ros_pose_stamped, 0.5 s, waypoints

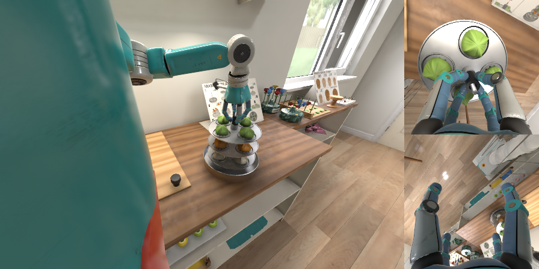R 412 -74 505, 0 0 -100, 0 100 0, 126, tips 0 -73 123, 72 0 123, 0 72 123, -72 0 123. L 453 406 216, 18 8 -98, 47 87 16, 19, tips 0 17 123, 17 0 123, 0 -16 123, -15 0 123. Base. Head 60 32. Camera 121 77 426, 42 74 -53, 87 -50 0
right_pose: {position: {x: 0.4120, y: -0.0736, z: 0.5053}, orientation: {x: 0.000, y: -1.000, z: 0.000, w: 0.001}}
right_gripper: {position: 0.1261}
right_thumb: {thumb_x: 0.0000, thumb_y: -0.0726, thumb_z: 0.1232}
right_index: {index_x: 0.0724, index_y: 0.0000, index_z: 0.1233}
right_middle: {middle_x: 0.0000, middle_y: 0.0724, middle_z: 0.1233}
right_ring: {ring_x: -0.0724, ring_y: 0.0000, ring_z: 0.1233}
left_pose: {position: {x: 0.4533, y: 0.4061, z: 0.2163}, orientation: {x: 0.249, y: 0.963, z: 0.061, w: 0.079}}
left_gripper: {position: 0.0194}
left_thumb: {thumb_x: 0.0000, thumb_y: 0.0169, thumb_z: 0.1234}
left_index: {index_x: 0.0171, index_y: 0.0000, index_z: 0.1228}
left_middle: {middle_x: 0.0000, middle_y: -0.0159, middle_z: 0.1231}
left_ring: {ring_x: -0.0152, ring_y: 0.0000, ring_z: 0.1226}
base: {forward: 0.0000, left: 0.0000, turn_left: 0.000}
head: {pan: 1.048, tilt: 0.557}

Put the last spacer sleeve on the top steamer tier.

right_pose: {position: {x: 0.4114, y: -0.0739, z: 0.5048}, orientation: {x: 0.000, y: -1.000, z: 0.000, w: 0.001}}
left_pose: {position: {x: 0.4540, y: 0.4064, z: 0.2149}, orientation: {x: 0.249, y: 0.963, z: 0.062, w: 0.085}}
left_gripper: {position: 0.0257}
left_thumb: {thumb_x: 0.0000, thumb_y: 0.0208, thumb_z: 0.1236}
left_index: {index_x: 0.0210, index_y: 0.0000, index_z: 0.1232}
left_middle: {middle_x: 0.0000, middle_y: -0.0197, middle_z: 0.1235}
left_ring: {ring_x: -0.0191, ring_y: 0.0000, ring_z: 0.1226}
base: {forward: 0.0002, left: 0.0001, turn_left: 0.000}
head: {pan: 1.046, tilt: 0.558}
